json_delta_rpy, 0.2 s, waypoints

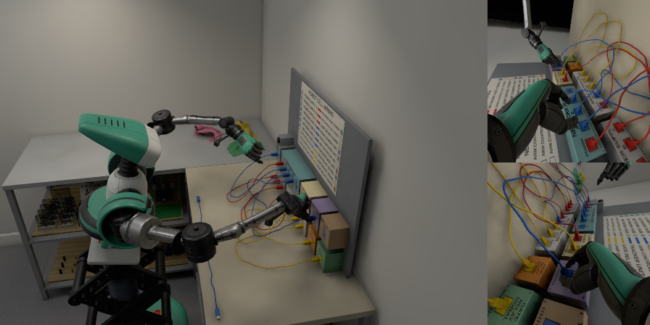R 719 -193 172, 66 1 -75, 2 100 3, 10, tips 15 31 124, 15 66 125, 7 45 63, -10 42 57, -22 42 51. L 621 189 232, 71 -1 -70, 2 100 1, 18, tips 15 -24 124, 15 -70 125, 7 -44 74, -10 -40 66, -22 -39 59. Base. Camera 235 -1351 1091, 18 86 -48, 98 -20 -1

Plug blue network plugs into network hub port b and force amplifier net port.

{"right": {"position": {"x": -37.8, "y": 1.4, "z": 14.2}, "rotation": {"roll": 0.1, "pitch": -0.1, "yaw": 0.9}, "grip": 0.20, "thumb": {"thumb_x": 0.0, "thumb_y": -6.6, "thumb_z": 0.0}, "index": {"index_x": 0.0, "index_y": 4.6, "index_z": 0.0}, "middle": {"middle_x": -0.5, "middle_y": -0.5, "middle_z": 5.4}, "ring": {"ring_x": 0.0, "ring_y": -1.3, "ring_z": 4.9}, "little": {"little_x": 0.5, "little_y": -1.5, "little_z": 4.5}}, "left": {"position": {"x": -0.7, "y": -0.2, "z": 0.4}, "rotation": {"roll": -0.3, "pitch": 0.2, "yaw": 0.0}, "grip": 0.19, "thumb": {"thumb_x": -0.1, "thumb_y": -0.1, "thumb_z": 0.0}, "index": {"index_x": -0.4, "index_y": -1.0, "index_z": -0.2}, "middle": {"middle_x": -0.1, "middle_y": -0.1, "middle_z": 0.2}, "ring": {"ring_x": -0.1, "ring_y": -0.1, "ring_z": -0.1}, "little": {"little_x": 0.2, "little_y": 0.0, "little_z": 0.1}}, "base": {"forward": -0.1, "left": 0.4, "turn_left": 0.0}}
